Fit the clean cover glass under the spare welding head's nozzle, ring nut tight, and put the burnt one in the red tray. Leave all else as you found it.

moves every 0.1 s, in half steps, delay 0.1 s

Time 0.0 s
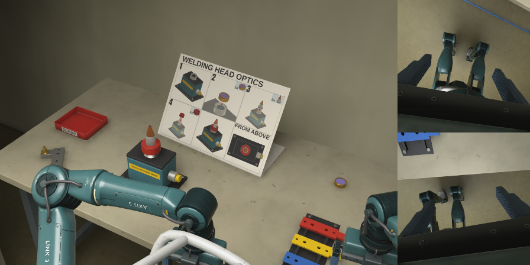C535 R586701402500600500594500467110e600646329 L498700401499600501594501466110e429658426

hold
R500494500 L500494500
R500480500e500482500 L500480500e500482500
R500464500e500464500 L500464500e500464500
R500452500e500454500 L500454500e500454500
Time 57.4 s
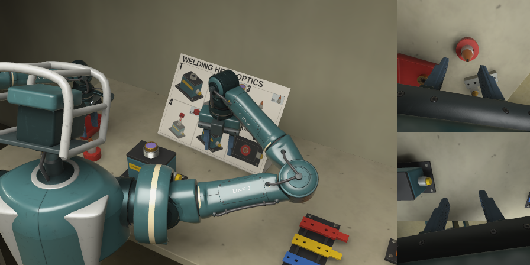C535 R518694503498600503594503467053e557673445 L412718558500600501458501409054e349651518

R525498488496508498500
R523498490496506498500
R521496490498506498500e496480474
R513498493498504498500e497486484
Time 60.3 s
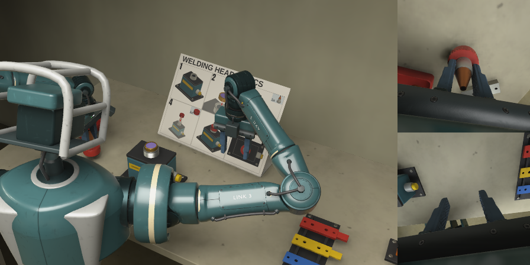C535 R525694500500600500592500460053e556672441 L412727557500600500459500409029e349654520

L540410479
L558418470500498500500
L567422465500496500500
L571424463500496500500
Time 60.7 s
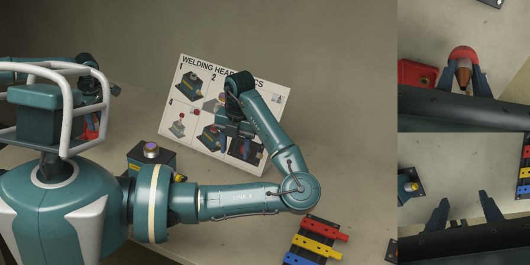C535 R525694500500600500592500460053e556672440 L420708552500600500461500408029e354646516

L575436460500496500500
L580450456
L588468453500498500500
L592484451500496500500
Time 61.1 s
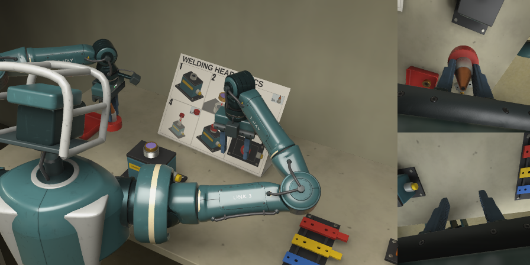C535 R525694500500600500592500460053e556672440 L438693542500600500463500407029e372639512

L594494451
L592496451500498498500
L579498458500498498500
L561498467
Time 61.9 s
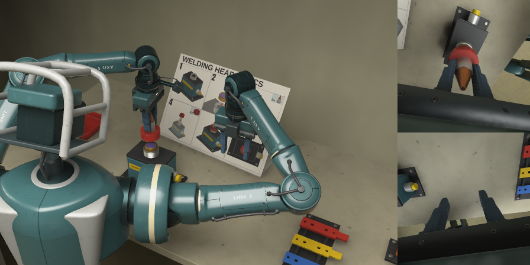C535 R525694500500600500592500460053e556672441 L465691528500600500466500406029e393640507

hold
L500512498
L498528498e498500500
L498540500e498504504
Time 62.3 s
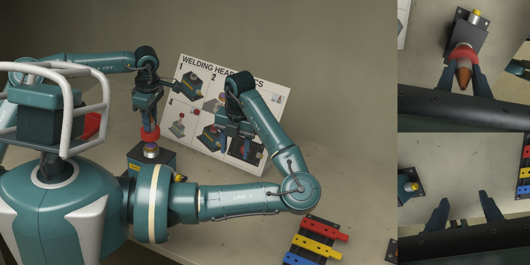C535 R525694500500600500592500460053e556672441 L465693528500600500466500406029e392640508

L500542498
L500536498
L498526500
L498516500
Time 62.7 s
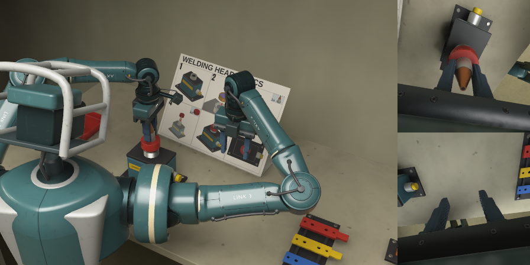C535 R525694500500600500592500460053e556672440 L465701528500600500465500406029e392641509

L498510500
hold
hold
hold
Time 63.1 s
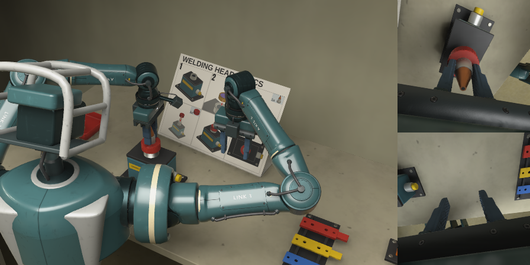C535 R525694500500600500592500460053e556672440 L465704528500600500466500406029e392642510

L498500498500500502538
hold
L500500500500500500500
hold
L500500500
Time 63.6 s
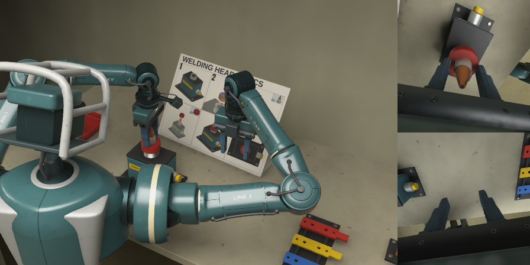C535 R525694500500600500592500460053e556672440 L464704528500600500466500406055e392642509

hold
hold
hold
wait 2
L500502500500492500500
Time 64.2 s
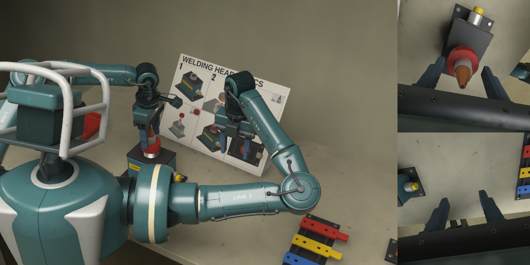C535 R525694500500600500592500460053e556672440 L464704528500600500466500406067e392642509

L500510500500480500500
L500518500500468500500
L500526500500458500500
L500522500500462500500
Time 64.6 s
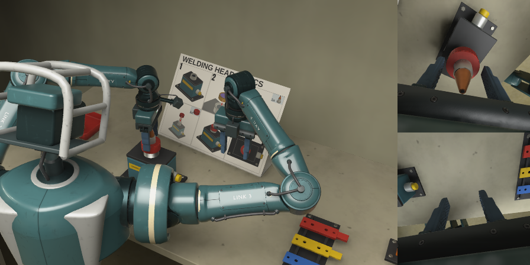C535 R525694500500600500592500460053e556672440 L464708528500600500488500401067e393642509

L500510500500480500500
hold
hold
L500500500500502500460
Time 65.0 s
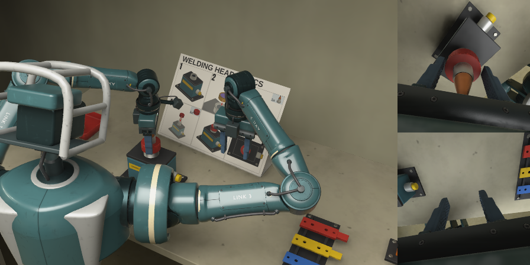C535 R525694500500600500592500460053e556672440 L464709528500600500497500400067e393642509

L500500500500500500460
L498500500500500500460
L498500498500500500490
L498500498500508500490
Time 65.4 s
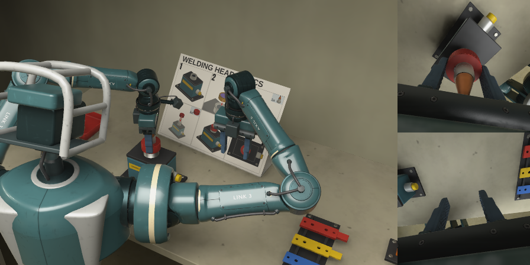C535 R525694500500600500592500460053e556672441 L464709528500600500497500400057e393642509

L498500498500544500490
L500500498500582500500
L500500496500600502500
L498502496500606502500
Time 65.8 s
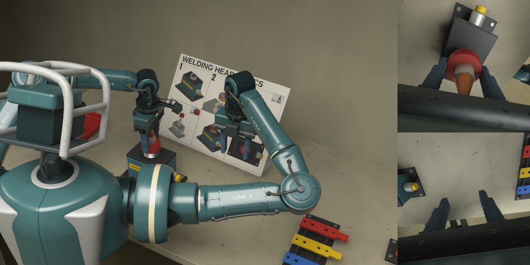C535 R525694500500600500592500460053e556672440 L464709529500600500457500410057e392644511

L498502496500606502500
L498502496500606502500
L500502496500606502500
L500502496500606502500
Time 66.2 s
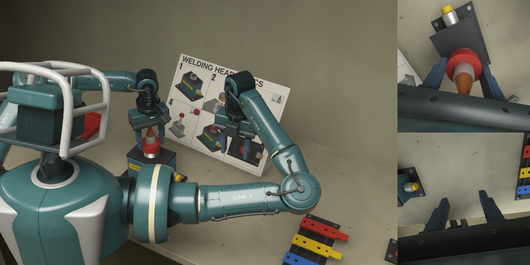C535 R525694500500600500592500460053e556672440 L464709529500600500406500466057e391649514

L500502496500606502500
L498502496500606502500
L498502496500606502500
L498502496502606502500
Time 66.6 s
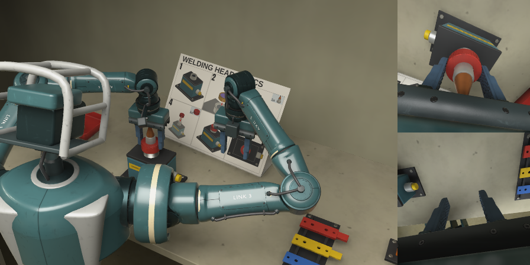C535 R525694500500600500592500460053e556672440 L464709529501600500409501542057e390653517

L500502496502606502500
L500502496502606502500
L500502496502606502500
L498502496502606502500
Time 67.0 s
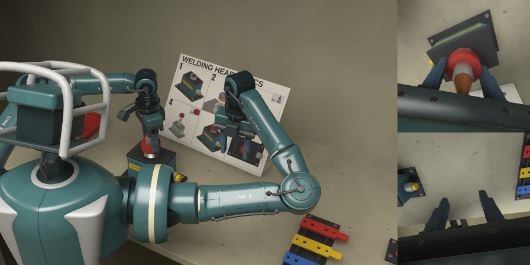C535 R525694500500600500592500460053e556672441 L464709529501600500465501594057e389658519

L498504496504606502500
L500504496504606502500
L500504496504606502500
L500504496502606502500
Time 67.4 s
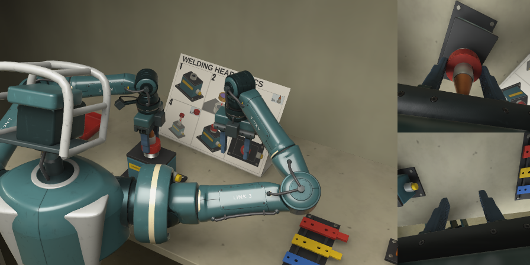C535 R525694500500600500592500460053e556672440 L464709529500600499550500587057e390662520

L500504496502606500500
L500504496502606500500
L500504496502606500500
L500504496502606500500
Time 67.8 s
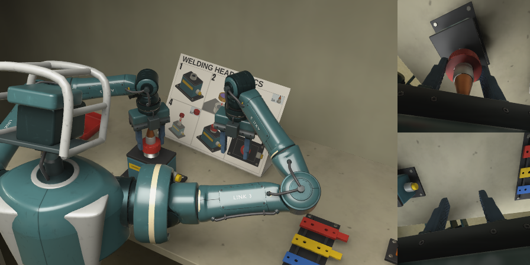C535 R525694500500600500592500460053e556672440 L464709529500600500593500535057e390664521

L500504496500606500500
L500504496500606500500
L500504496500606500500
L500504496500606500500
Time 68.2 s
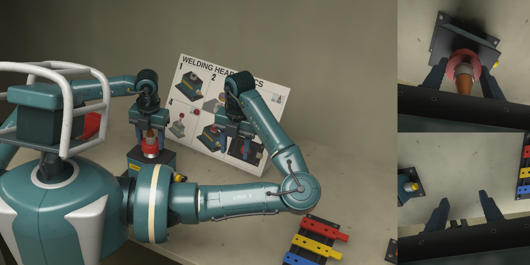C535 R525694500500600500592500460053e556672440 L464709529500600500591500460057e390666522

L500504496500608502500
L500504496500600502500
L500504496500562500500
L500504496500524500500
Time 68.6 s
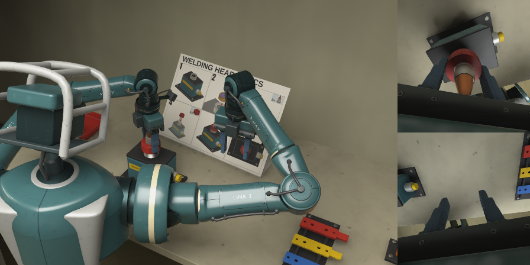C535 R525694500500600500592500460053e556672440 L464709529501600500542500409057e390669522

hold
hold
L500504496500500500510
L500504496500492500500
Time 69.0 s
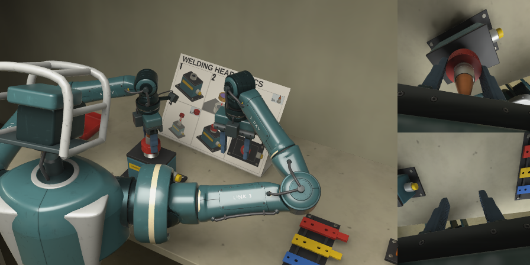C535 R525694500500600500592500460053e556672440 L464709529501600500538500407057e390669522

L500504496500454500500
L500500500500412500500
L500500502500394500500
L500500502500390500500
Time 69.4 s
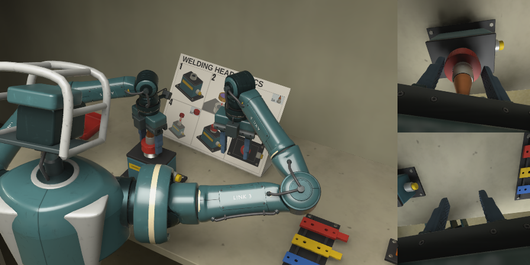C535 R525694500500600500592500460053e556672440 L464709528500600500574500432067e390668522

L500500500500390500500
L500500500498390500500
L500500500498390498500
L500498500500390498500e496482496
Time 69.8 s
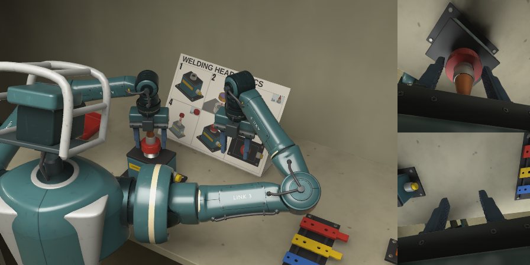C535 R525694500500600500592500460053e556672440 L464709528500600500598500519067e390666521

L500498500500390500500
L500500500500390500500
L500502500498390498500
L500500500498390498500
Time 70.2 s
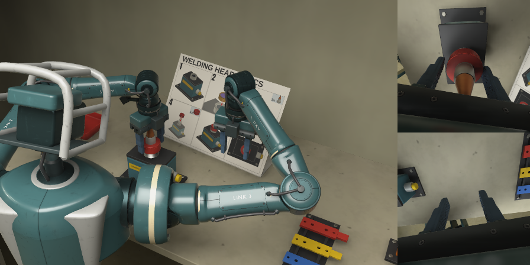C535 R525694500500600500592500460053e556672440 L464710528500600500553500585067e390662520

L500498500500388500500
L500500500500390500500
L500500500500390498500
L498500502500390500500e499478492
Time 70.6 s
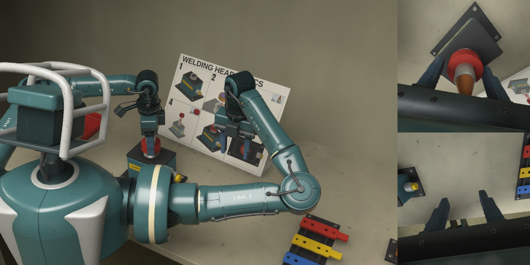C535 R525694500500600500592500460053e556672440 L464709528500600500483500598067e390660520

L500500500498390500500
L502500500498390498500
L500500500500390498500
L498498502500392500500
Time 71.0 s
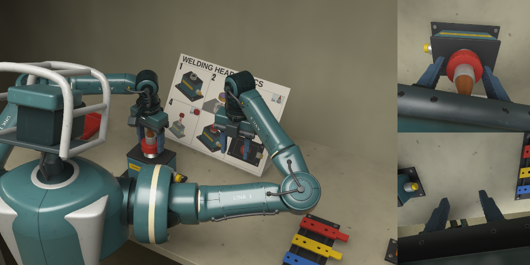C535 R525694500500600500592500460053e556672440 L464710528501600500416500554067e390656518

L500498500498390500500
L500500500498390500500
L500500500500390500500
L500500500500390498500e505472484
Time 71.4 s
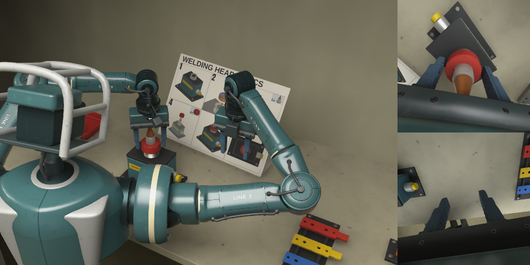C535 R525694500500600500592500460053e556672440 L464709528500600500407500464067e390651515

L500500500500390498500
L500500500500398500500
L500500500498436500500
hold
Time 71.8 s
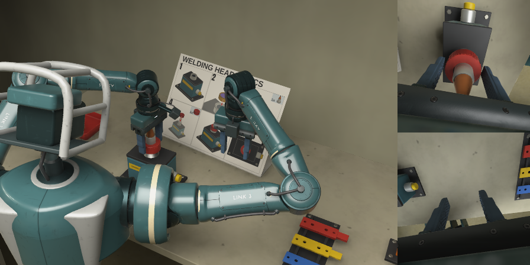C535 R525694500500600500592500460053e556672440 L464709528500600500450500413067e391646512

L500498502500496500500
L500500500
hold
L500500500500502500460
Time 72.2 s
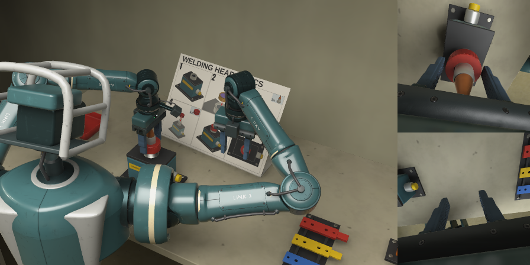C535 R525694500500600500592500460053e556672440 L464709528500600500452500412067e391646512

L500500500500502500460
L500500500500508500460
L500500498500544500490
L500500498500582500490
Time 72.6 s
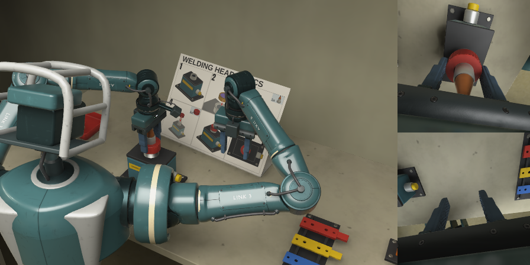C535 R525694500500600500592500460053e556672440 L464709529500600500440500420057e391647513

L500500498500600502490
L500500498500604502500
L500500498500604502500
L500500498500602502500
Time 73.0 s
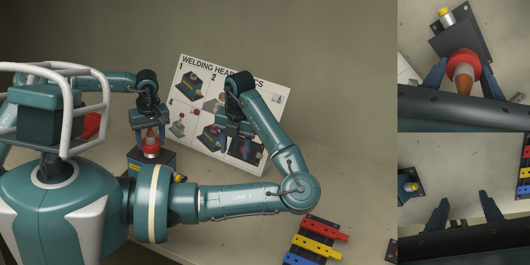C535 R525694500500600500592500460053e556672440 L464709529500600500401501484057e390651516

L498500498500602502500
L498500498502604502500
L500500498502604502500
L500500498502602502500
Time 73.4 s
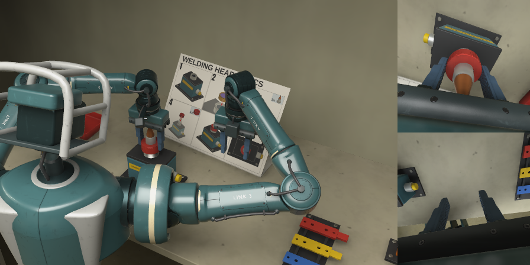C535 R525694500500600500592500460053e556672440 L464709529501600500413501550057e389655518

L500502498502602502500
L500502498502604502500
L500502498502604502500
L500502498502604502500
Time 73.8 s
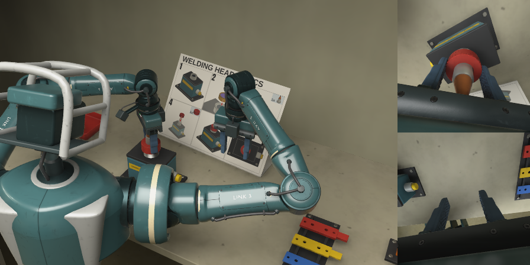C535 R525694500500600500592500460053e556672440 L464709529501600500472501596057e389659519

L500500498502604502500
L500500498504604502500
L500500498504602500500
L500500498502602500500
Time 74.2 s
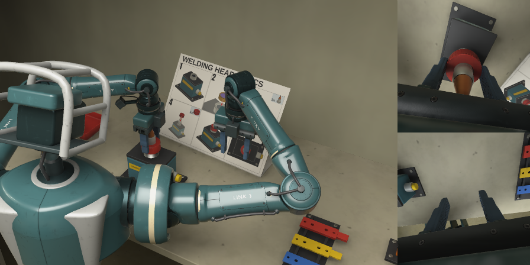C535 R525694500500600500592500460053e556672440 L464709529500600499548501588057e390662520

L500500498502604500500
L500500498502604500500
L500500498502604498500
L500500498500604498500
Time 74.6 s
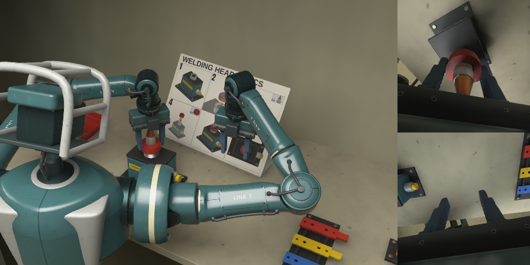C535 R525694500500600500592500460053e556672440 L464709529500600500598500520057e390665521

L500500498500604500500
L500500498500602500500
L498500498500602500500
L498500498500604500500
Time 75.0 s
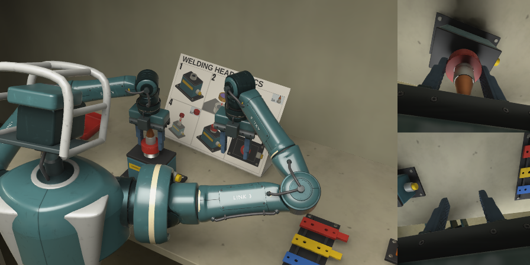C535 R525694500500600500592500460053e556672440 L464709529500600500584500446057e390668522

L498500498500604500500
L498500498502596500500
L498500498502562500500
hold
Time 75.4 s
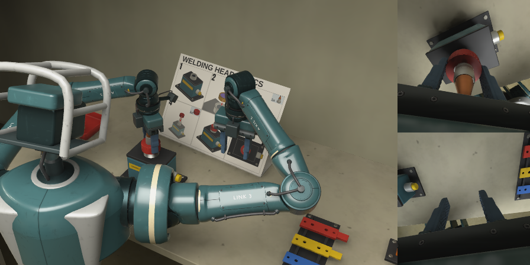C535 R525694500500600500592500460053e556672440 L464709529501600500537500407057e390669522

hold
hold
L498500498500498502510
L498500498500490502500
L500500500500454500500
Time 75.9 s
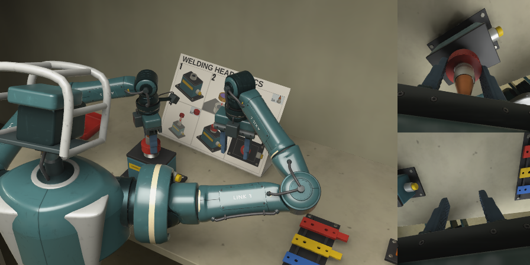C535 R525694500500600500592500460053e556672440 L464709529500600500534500406065e390669522

L500500502500418500500
L500500500500400500500
L500500500500398500500
L500500500500398500500
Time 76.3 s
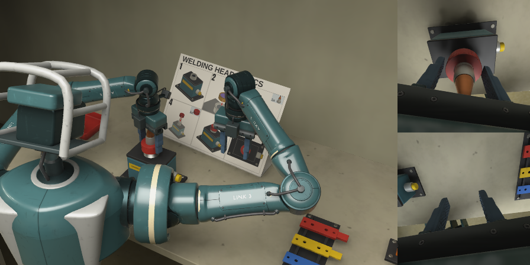C535 R525694500500600500592500460053e556672440 L464709529500600500576500434067e390668522

L500500500500396500500
L500500500500396498500
L500500500500398498500e496486498
L500500500498398498500
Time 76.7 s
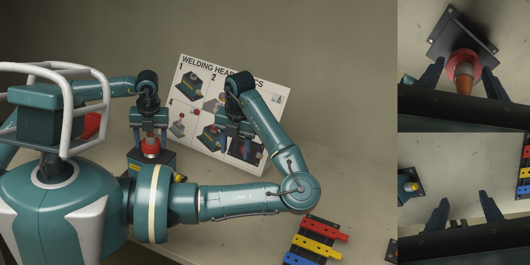C535 R525694500500600500592500460053e556672440 L464710529500600501600500506067e390666522

L500500500498396500500
L500500502500396500500
L500500500500398500500
L500500500498398498500
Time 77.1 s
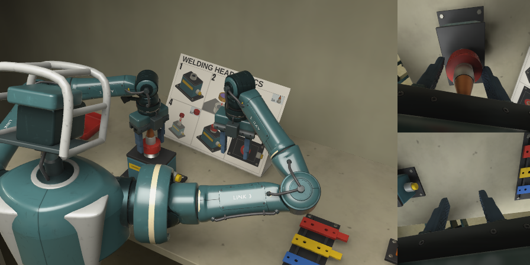C535 R525694500500600500592500460053e556672440 L464709529500600500567500575067e390663521

L500500500500396498500e496480494
L500500500500396500500
L500500498500396500500
L500500500498398498500
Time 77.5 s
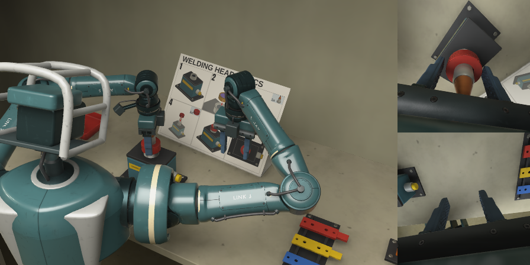C535 R525694500500600500592500460053e556672440 L464710529500600500485500599067e390659519

L500500500498398498500
L500498502500396500500
L500498500500398500500
L500500500500398500500
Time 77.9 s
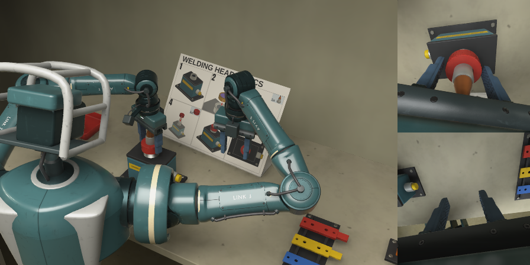C535 R525694500500600500592500460053e556672440 L464710529500600500426500568067e390657518

L500500500500396500500
L500500500498396498500
L500500500498398498500
L500500500500398500500e505476486
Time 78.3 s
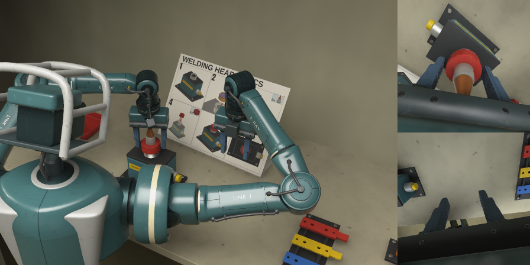C535 R525694500500600500592500460053e556672440 L464710528500600500400500497067e390653517

L502500500500396500500
L500500500500396500500
L500500500498404498500
L500498500498442498500
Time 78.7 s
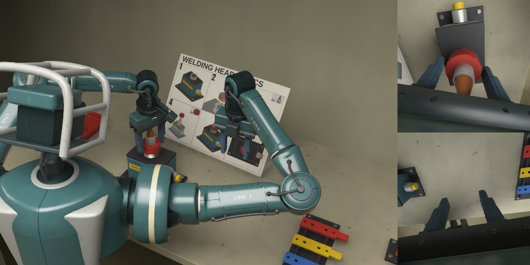C535 R525694500500600500592500460053e556672440 L464710528500600500431500427067e391648514

L498500500500480500500
L500500500
hold
L500500500500500500460
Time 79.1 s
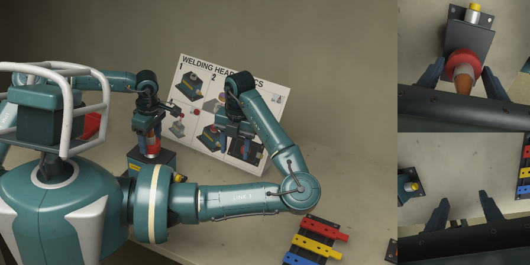C535 R525694500500600500592500460053e556672440 L464710528500600500453500412067e391647513

L500500500500500500460
L500500500500510500460
L500500498500546500460
L500500498500582502490
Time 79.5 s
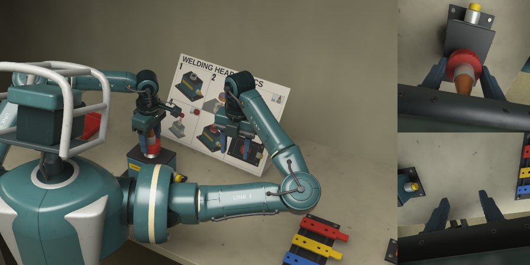C535 R525694500500600500592500460053e556672440 L464710529500600500450501413057e391647513

L500500498500600502490
L500500498500604500490
L500500498500604500500
L500500498500604502500
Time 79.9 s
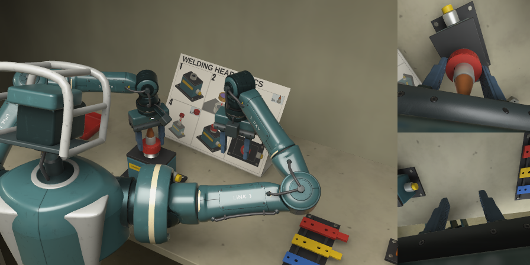C535 R525694500500600500592500460053e556672440 L464710529500600500407501464057e390651516

L500500498502604502500
L500500498502604502500
L500502498500604502500
L500502498500604502500
